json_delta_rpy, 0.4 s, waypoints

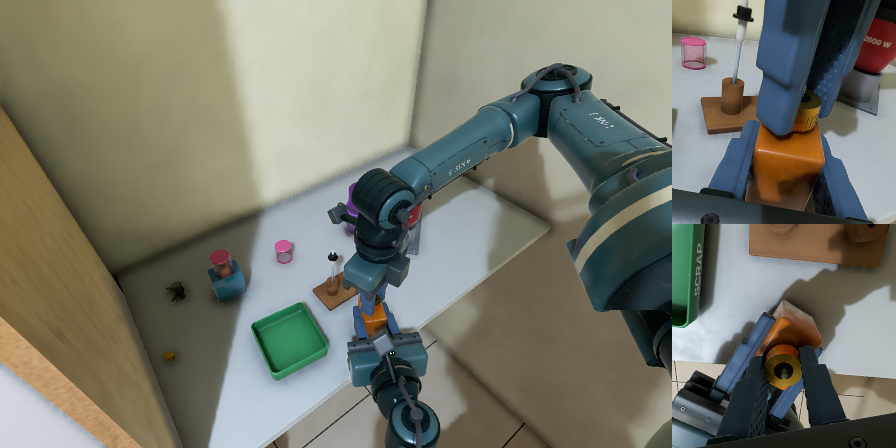R 304 -353 80, 0 1 -100, -44 -90 -1, 25. L 307 -357 38, 31 -94 -18, -95 -31 -2, 37. Base. Camera 303 14 573, 12 -73 -67, -99 -15 -1

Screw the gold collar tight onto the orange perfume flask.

{"right": {"position": {"x": 0.3, "y": -0.8, "z": -0.1}, "rotation": {"roll": -0.2, "pitch": 0.1, "yaw": -54.7}, "grip": 0.00}, "left": {"position": {"x": -0.5, "y": 0.9, "z": 0.0}, "rotation": {"roll": 0.0, "pitch": -0.1, "yaw": 0.0}, "grip": 0.24}, "base": {"forward": 0.0, "left": 0.1, "turn_left": 0.0}}
